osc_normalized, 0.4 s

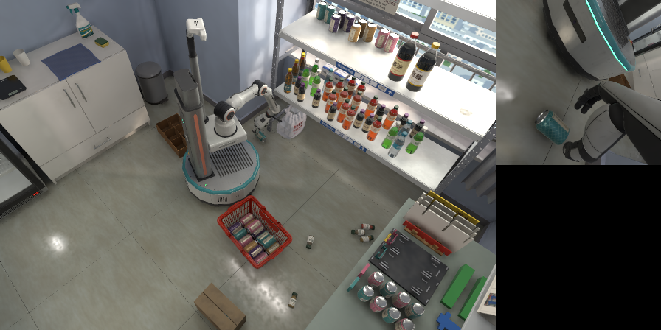R 498 258 154, 11 36 -93, -96 -19 -19, 84, tips 21 14 177, 34 119 178, 9 119 178, -14 57 94, -30 55 85. Base. Camera -475 -1498 2333, 25 53 -81, 91 -43 1

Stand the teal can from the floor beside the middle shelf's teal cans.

[0.008, 0.001, -0.062, 0.002, -0.009, -0.013, -0.23, 0.000, 0.000, 0.000, 0.000, 0.000, 0.000, 0.000, 0.000, 0.000, 0.000, 0.000, 0.000, 0.000, 0.000, 0.000, 0.000, 0.000, 0.000]
